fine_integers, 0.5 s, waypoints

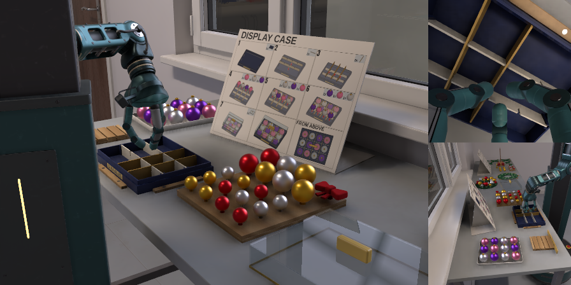R 202 -233 63, 0 -1 -100, 94 33 0, 20, tips 0 -17 152, 15 9 152, -17 10 152. Base. Camera -930 -131 449, 92 -21 -33, -23 -97 -3
20248,-23342,6302,18193,25584,-75,1996,0,-1750,15237,1542,891,15214,-1692,977,15243,0,0,0

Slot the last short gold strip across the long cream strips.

27891,-18155,8628,11590,29241,-88,1916,0,-1779,15261,1526,908,15214,-1567,889,15251,-1,2,0
